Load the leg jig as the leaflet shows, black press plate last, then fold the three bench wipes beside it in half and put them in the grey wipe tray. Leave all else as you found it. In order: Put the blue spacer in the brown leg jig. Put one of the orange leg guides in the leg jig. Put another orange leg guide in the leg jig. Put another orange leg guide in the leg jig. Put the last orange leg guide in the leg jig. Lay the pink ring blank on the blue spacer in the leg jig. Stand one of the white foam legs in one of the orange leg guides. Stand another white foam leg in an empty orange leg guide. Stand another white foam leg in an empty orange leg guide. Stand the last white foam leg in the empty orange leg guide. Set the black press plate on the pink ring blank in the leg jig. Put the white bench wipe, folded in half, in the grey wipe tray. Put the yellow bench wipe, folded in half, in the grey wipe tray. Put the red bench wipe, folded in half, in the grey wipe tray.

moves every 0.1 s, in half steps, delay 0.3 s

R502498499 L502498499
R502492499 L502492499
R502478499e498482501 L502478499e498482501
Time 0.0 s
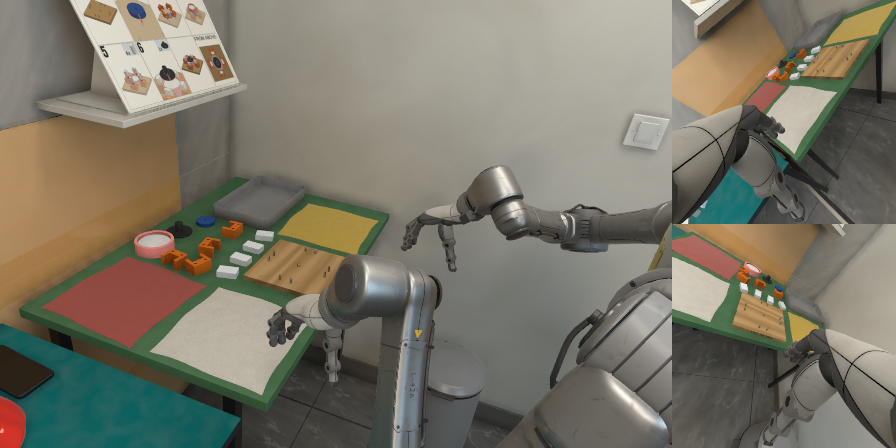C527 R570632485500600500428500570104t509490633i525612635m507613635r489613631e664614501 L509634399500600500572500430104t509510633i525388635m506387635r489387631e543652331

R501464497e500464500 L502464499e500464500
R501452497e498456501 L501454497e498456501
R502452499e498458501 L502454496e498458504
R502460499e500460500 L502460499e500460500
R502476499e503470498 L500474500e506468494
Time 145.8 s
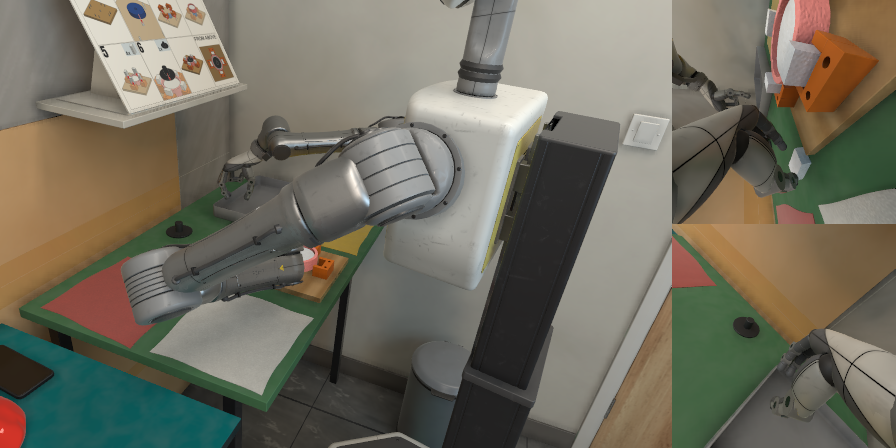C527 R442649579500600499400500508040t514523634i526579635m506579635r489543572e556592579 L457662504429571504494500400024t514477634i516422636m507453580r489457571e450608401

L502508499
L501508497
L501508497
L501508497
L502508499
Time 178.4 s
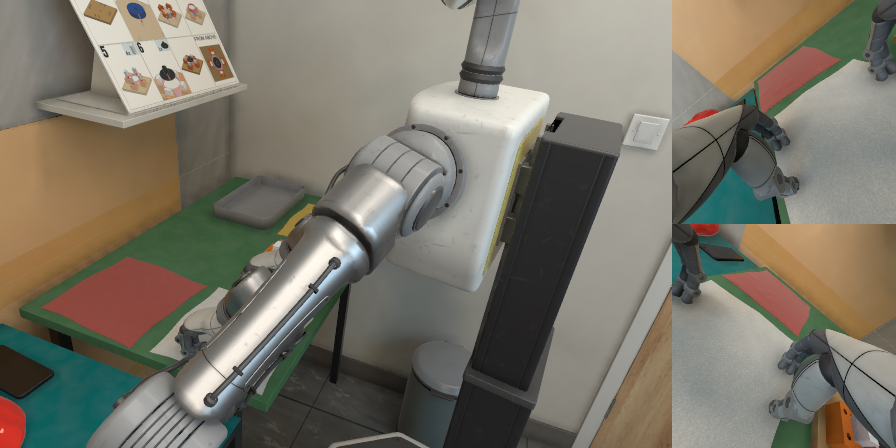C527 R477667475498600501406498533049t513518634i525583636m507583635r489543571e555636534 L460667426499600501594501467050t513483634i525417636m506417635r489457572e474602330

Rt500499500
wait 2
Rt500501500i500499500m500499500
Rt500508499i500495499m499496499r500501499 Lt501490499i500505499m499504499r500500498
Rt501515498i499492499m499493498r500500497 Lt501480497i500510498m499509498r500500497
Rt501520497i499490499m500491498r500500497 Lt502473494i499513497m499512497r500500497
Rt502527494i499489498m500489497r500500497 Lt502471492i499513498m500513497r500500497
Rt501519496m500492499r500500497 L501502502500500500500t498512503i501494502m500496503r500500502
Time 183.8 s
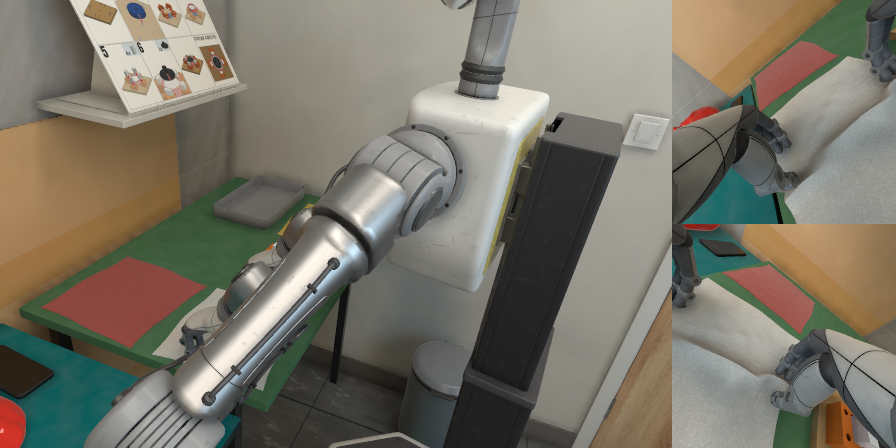C527 R477667474504600498406505533024t515530634i526571635m507570635r489543571e554636533 L461667426503600499594496467037t514476634i526423635m507423635r490457571e473603331

R501504502 Lm500499501
Li500498500
hold
R503506501
Ri501504501
Rm500504502 Li500498501
Ri501505501
Rt500501500i500504501m500503502 Lt500499500
Rt500503499i500501500m500500501 Li500499500m500500501
R503504501t501507498i500497499m500497499r500500499 Lt501491498i500504499m500504499r500499499
R504504499t500501500i501500500m501500500r500500501 Lt502480495i499510498m500510497r500500497
R507504500t500507499i500497500m500496499r500500499 Lt503469490i498515496m499515495r500500497
R509504499t499497501i500500501m500500501r500500501 L504504499t502472490i498517496m499514495r500500497
Rt500500501i500497501m500497501 Lt501482493i499513497m500510497r500500497
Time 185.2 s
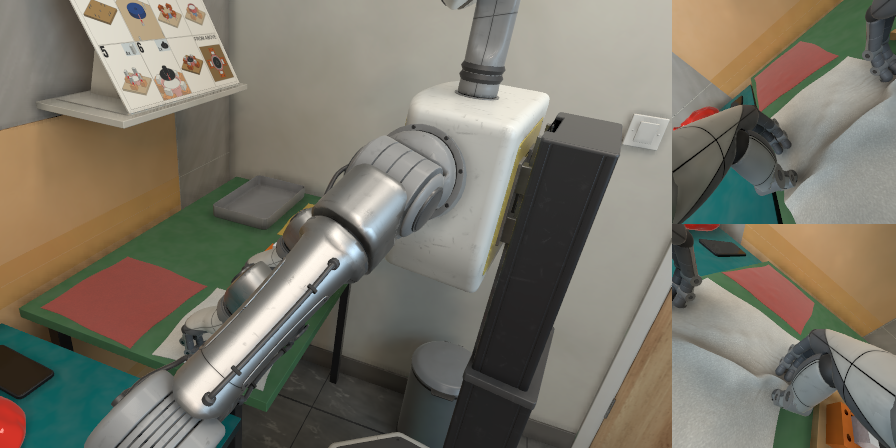C527 R477667474504600498406505533019t516534633i526570635m507570635r489543571e554636533 L461667426503600499594497467030t515471633i526425635m507425635r489456571e473603331

R508506497t500501500i499497499m500499500r500501500 Lt496520508i502492503m501493505r500500503
R508506497t501515495i499491497m500493497r500500497 L503502501t496518507i501493502m501492505
Rt500502500i500498499m500497500r500500499 Lt497509505i501497502m500497503r500500502
R507504500t500502500i500496500m500499500 Lt499505502i501494503m500496502r500500502
R507504500t500506498i499494499m500497499r500500499 Lt499503501i501497502m500499502
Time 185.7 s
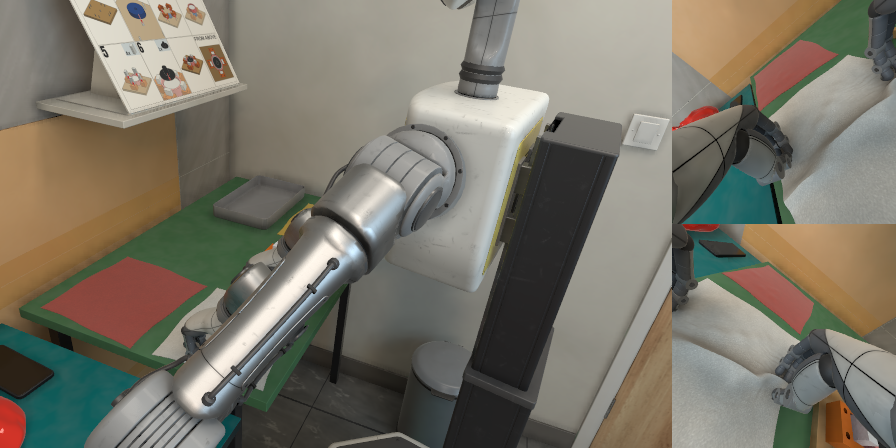C527 R477667474504600498406504533017t516536634i526571636m507567635r489544571e555636533 L461667426503600498594496467002t518455631i525437633m507436633r490457569e473603331

R507504500t499497501i500502500m500499500r500500501 Lt500502501i501495502m500497502
Rt499496501i500499500m500501501 Lt501489497i500501500m500504499r500500498
R507504500t500504499i499493498m500498499r500500501 Lt503475491i499507498m499509496r500500497
R507506500t502521492i498486496m499491496r500500497 Lt504467485i498512496m499514494r500500497
R506506498t503530486i497481494m499486493 Lt502477489i499512496r500500497
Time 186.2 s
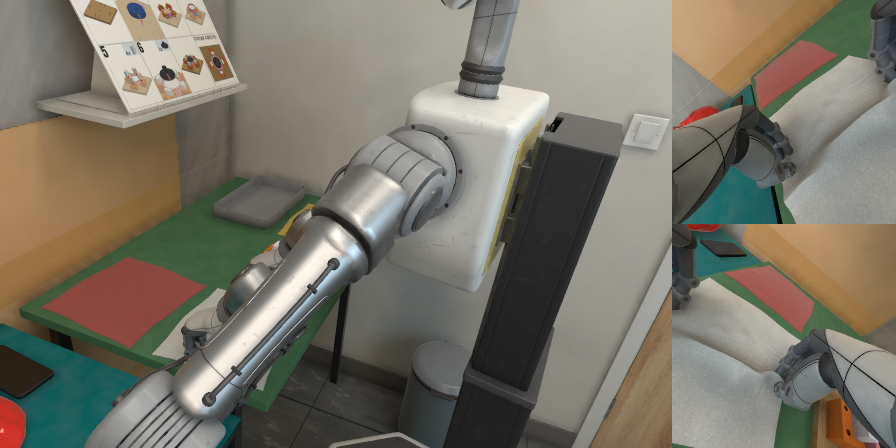C527 R478667474504600497406504533008t517541633i526569635m507563634r489544570e555637533 L461667426503600498594496467010t516462634i525437634m507436634r490457572e473603331

R506504498t498492503i501504501m500501502r500500501 Lt500488494i499508497m500504498r500500497
R509502499t499497502i500501501m500500501r500500502 Lt497512505i501498501m501493505r500500503
R507504500t500510496i499493498m500494498r500500499 Lt498509506i501501502m501495506
Rt503526487i498485495m499487493r500500497 Lt498507505i501500502
Rt503526487i498484494m499487493r500500497 Lt500500501i501501501m500502501
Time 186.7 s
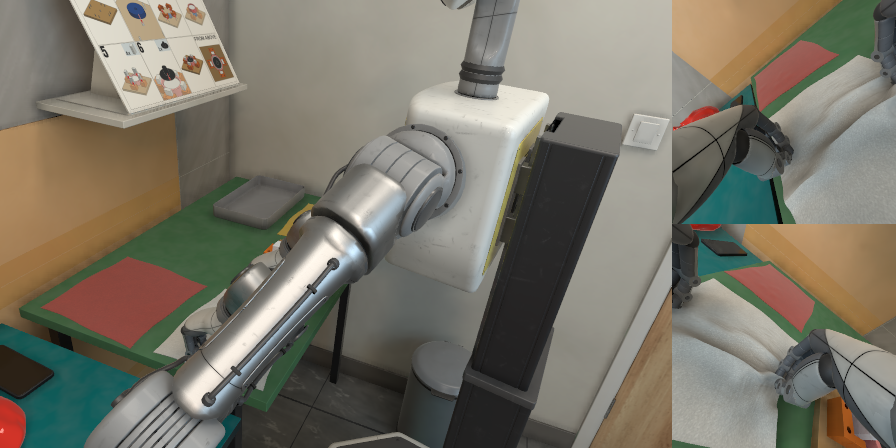C527 R479667474504600498406505533000t518546632i525565634m507560634r489543570e556637533 L461667426503600499594497467000t520446629i525437634m506447630r490457567e473603331

Rt502524487r500500497 L506504501t501496500i501504500m500504500
Rt502524488r500500497 Lm500505500
R504506499t502524487i498485494m499487493r500501497 Li500501500m500505500
Rt502524487r500501497 Lt501490496i499505498m500504497
Rt502524487r500501497 Lt503476490i497511496m499511494r500500497
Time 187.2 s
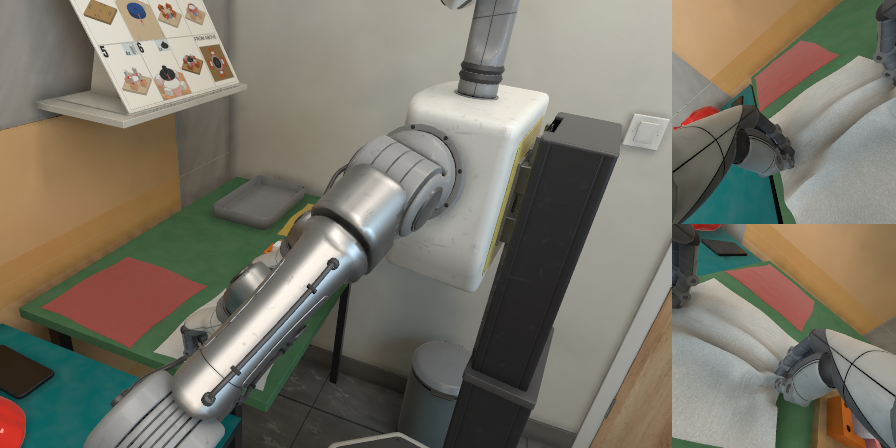C527 R479667474504600498406505533000t519549631i525563634m507559633r489544566e556637533 L461667426503600499594497467000t518453635i526441635m507445635r490457571e473603331

Rt502524487 Lt504465482i496516493m498516490
Rt502524488r500501498 Lt504465482i496516493r500500497
Rt502524488 L501498502t504466482r500500497
Rt502524487m500487493r500502499 L501494502t504467482r500500497
Rt502524487m500486493 L501490502501500502500t504469483m500503498r500500497
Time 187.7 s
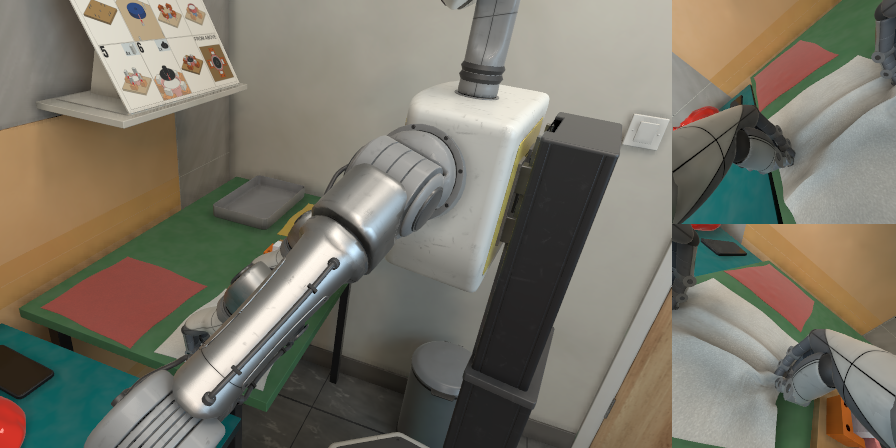C527 R479667474504600498406504533000t519550631i526563634m506559633r489545562e556637533 L461667426503600498594496467000t519449634i525443635m506452632r490457568e473603331

Rt502524487 L504482502t502478488i496513494m500496502r500500499
Rt502524487 L504480502502500503500t497506500i499494500m502479507r500500503
Rt502525487i496485494 L502484503t494532503i499477501m502460509r500500506
Rt502525487 Lt493543502i499471500m501458506r500500506
Rt502525487 Lt494534501i499478499m500473502
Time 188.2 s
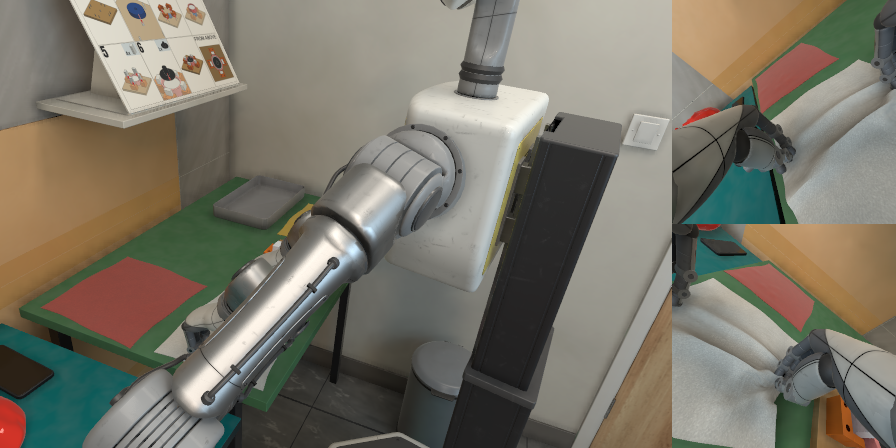C527 R479667474504600498406505533000t519549631i526563634m510559634r489547560e556637533 L461664426503600499594497467000t519445632i527438636m505457628r490457565e473602331

Rt503525487 Lt497520498i499488498m500484499
Rt503525486
Rt503525486
Rt503525486
Rt503525486
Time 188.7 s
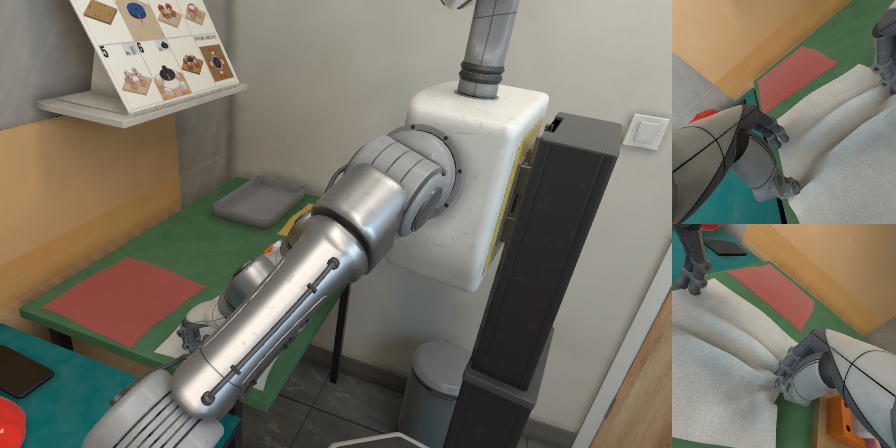C527 R479667474504600498406505533000t519549631i525563634m510560634r489547560e556637533 L461663426502600500594498467062t512488634i526409635m507410636r490457571e473602331

Rt503525487 L506504498
Rt503525487 L509510496
Rt503525486 L511516498
Rt503525486 L507518500
Rt503525486i498484494 L504516499
Rt503525487 L504514499
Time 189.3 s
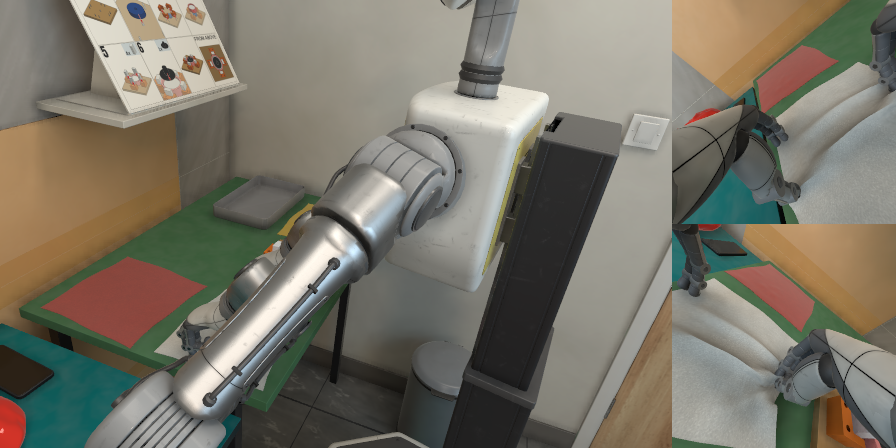C527 R479667474504600498406505533000t519549631i525563634m510560634r489547560e556637533 L462664426502600500594498467067t512490633i525407635m507407635r490457571e474603330

Rt503525487
Rt503525486 L504508499
Rt503526486i496485494m496484492 L503506501m500500501
Rt503526486
Rt503526486
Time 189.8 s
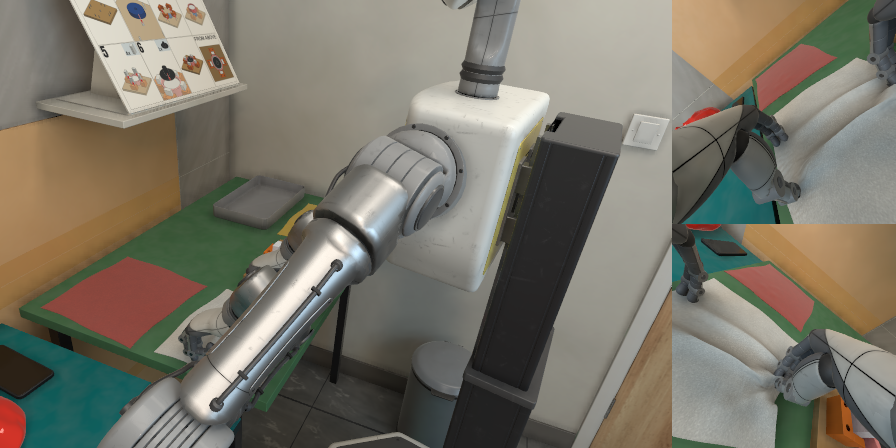C527 R479667474504600498406504533000t519549631i527562634m510560634r489547560e556637533 L463667426501600500594500467067t512490633i525407635m507407634r490457571e476604330

Rt503526486 L504504499i501500501
Rt503526486 Lm500500502
Rt503526486
Rt503526486
Rt503526486 Lm500500501
Rt503526486
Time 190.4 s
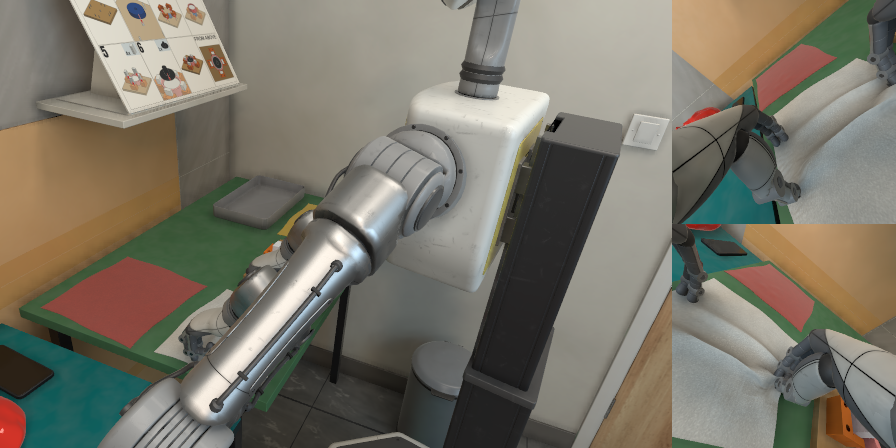C527 R479667474504600498406505533000t519549632i526562634m510560635r489547560e556637533 L463667426501600500594499467067t512491633i526408636m507407635r490457571e476604330

Rt503526486
Rt503526486 Lt500498501i500498500
Rt503526486 Li500502499m500502500
Rt503526486 Lt500493500i500501499m500503499
Rt503526486 Lt501485499i499505500m500507499r500500497
Rt503526486 Lt502477497i499510500m500512499
Rt503526486 Lt502472494i499515499m500517498r500500497
Rt503526486 Lt501484496r500500497
Rt503526486 Lt499496499m500507499r500500497
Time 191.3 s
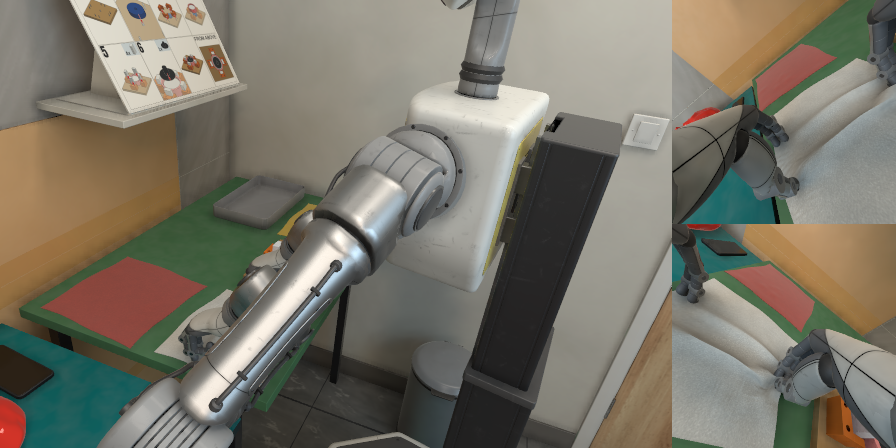C527 R479667474504600498406505533000t519549632i526562634m510560635r489547560e556637533 L463667426501600500594499467054t514480634i526409635m507409635r490457570e476604330

Rt503526486 Lt496521504i500503500m500494502r500500504
Rt503526486 Lt496523504i500499500m500490502
R503498501500500500500t503526486 L503498501500500500500i500499501m500491502
Rt503526486 Lt499508501m500494501
Rt503526486 Lt499507501
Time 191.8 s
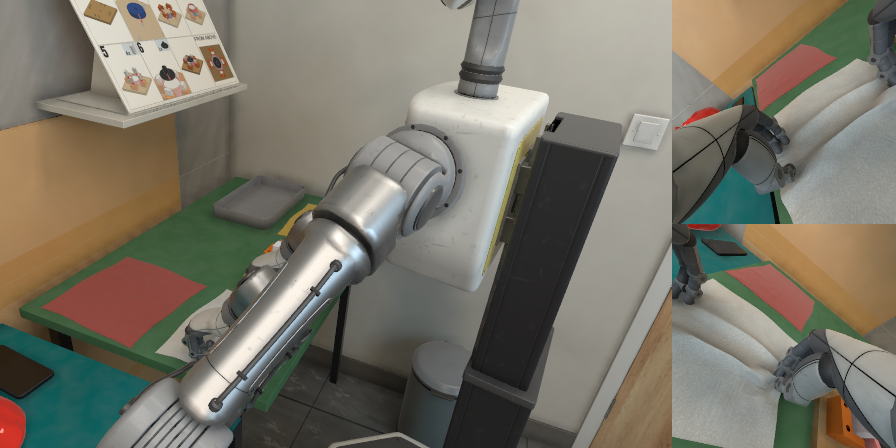C527 R479667474504600498406505533000t519549632i526562634m510560635r489547560e556637533 L462667426501600500594499467037t515471633i525415635m507421634r490457569e475604330

Rt503526486 L503500501t499506501
Rt503526486 Lt499506500
Rt503526486 Lt499507500i501499499
Rt503526486 Lt499505500i501501499m500501500
Rt503526486 L503502501498500497500m500500501
Rt503526486 L503502501497500495500t500496500i499503500m500501500r500500499
Rt503526486 L503502501497500495500t501489499i499505500m500504499r500500497
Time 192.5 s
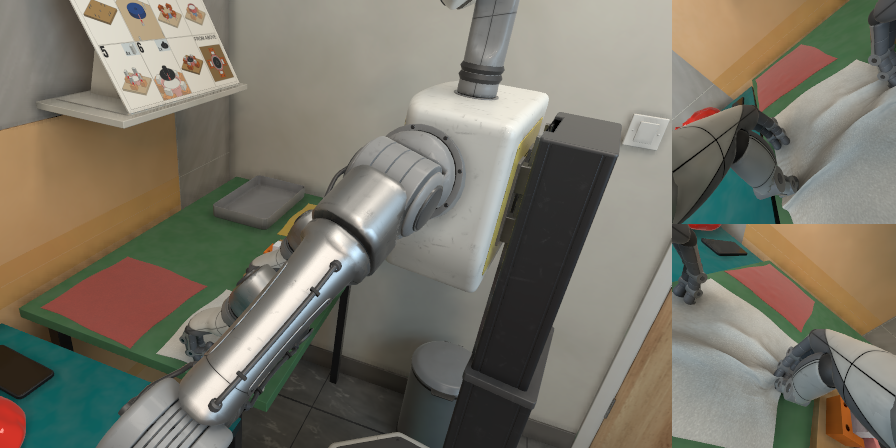C527 R479667474504600498406505533000t518549632i526562634m510560635r489547560e556637533 L462667426501600500594499467051t513482634i525416636m507414635r490457571e475604330

Rt503526486 L503502501t501488499i499505500m500505500
Rt503526486 L500502500t500496499i500503500m500503500r500500499
Rt503526486 L500502500t499506500i500499500m500499500r500500502
Rt503526486 L498500501t498514500i500494500m500493500
Rt503526486 L498500501t499507501i500499500m500498501
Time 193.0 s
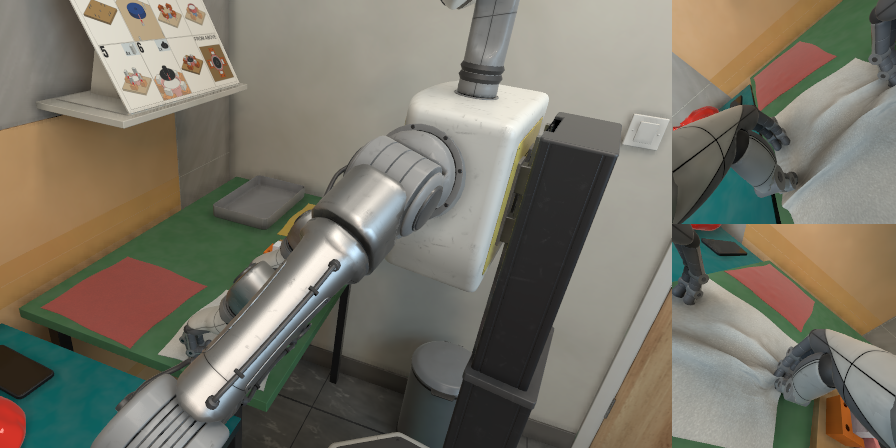C527 R479667474504600498406505533000t518549632i526562634m510560635r489547560e556637533 L462667426503600499594496467041t515474633i526417635m507418635r490457569e474604331

Rt503526486 L497500502t499506501i500495501m500496501
Rt503526486 L495500503t500502501
Rt503526486 L495500503t499505500i500490500m500492501
Rt503526486 L495502503t499507500i500485500m500487501
Rt503526486 Li500484500m500486501
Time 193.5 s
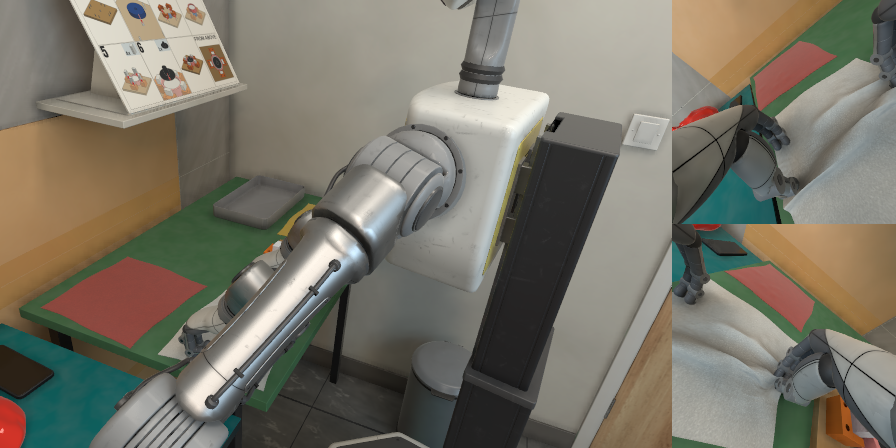C527 R480667474504600498406505533000t518549632i526562635m510560635r489547560e556637533 L462667426504600499594496467051t513484634i526417635m507416635r490457571e474604331

Rt503526486 Li500487499m500486500
Rt503526486 L500502500t499505499i500491499
Rt503526486 Lt499505499i500496499m500491500
Rt503526486i497485494 Lt499505500i500504501
Rt503526486 Lt499505500i500507501
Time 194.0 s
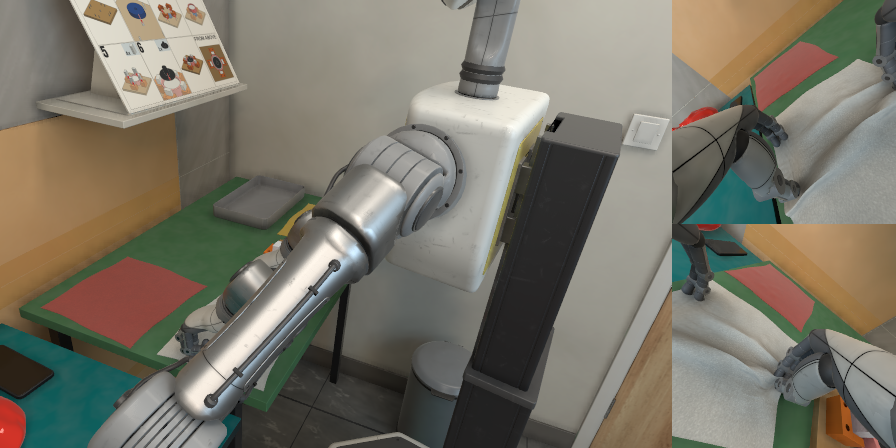C527 R479667474504600498406505533000t518549632i526562635m510560635r489547560e556637533 L461666427504600499594496467068t512489634i525402635m507407635r490457571e474604332

Rt503526486 L500502500501500502500i500507501m500494501
Rt503527486i496485494 L503504501502500506500t500499500i500501500m500498501
Rt503527486 L504504499503500508500t500491500i500503500m500504501r500500499
Rt503527486 L504504499502500506500t501484499i500505500m500509499r500500497
Rt503527486 Lt501483498i500507500m500511499
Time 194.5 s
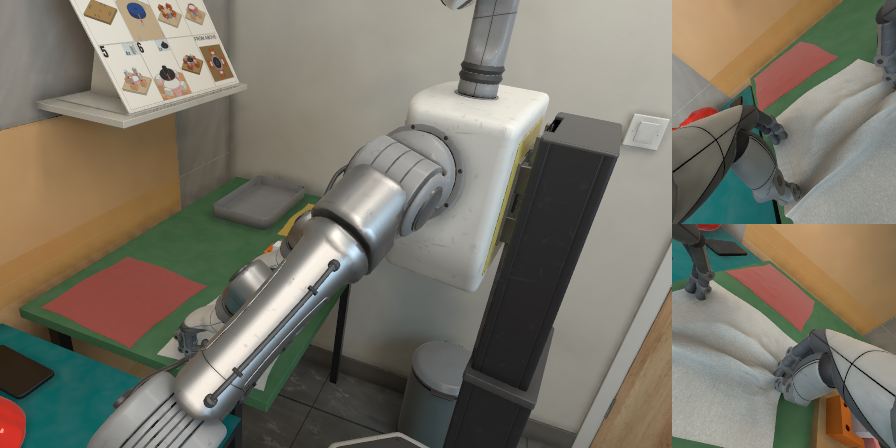C527 R479667474504600498406505533000t518549632i527561635m510560635r489547560e556637533 L460666427503600499594497467072t512492634i525403635m507403635r490457571e474604331

Rt503527486i497484494 Lt500490499i500506500m500510499r500500497
Rt503527486m496483492 L501502502t500494500i500505500m500506500r500500497
Rt503527485 Lt499500501r500500497
Rt503528485m495483491 L503504501m500502501r500500497
Rt503529485 Lt499501500i500503500r500499498
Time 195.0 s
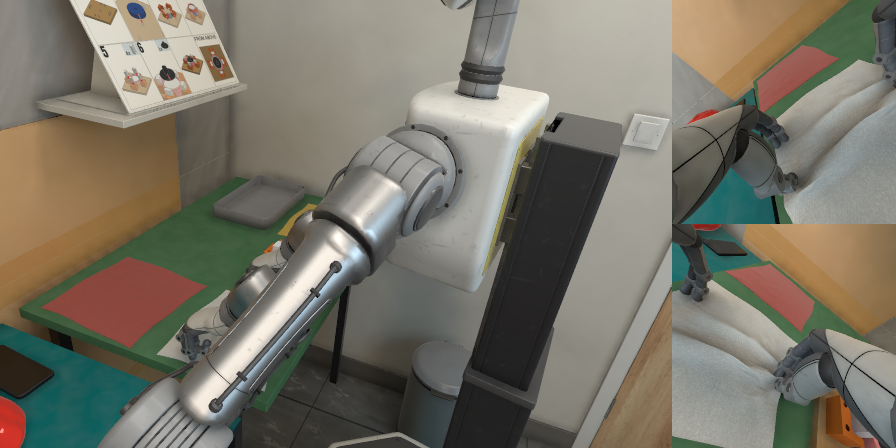C527 R479667474504600498406505533000t518549632i526561635m510559635r489547560e556637533 L461667427499600500594501467049t514476633i525409635m507413634r490457568e475605331

Rt503529485i495485493 Li500503500r500499500
Rt503529485 Lm500501500r500499502
Rt503529485 Lt499502500r500500503
Rt503529485 Li500502500r500500503
Rt503529485i497484493
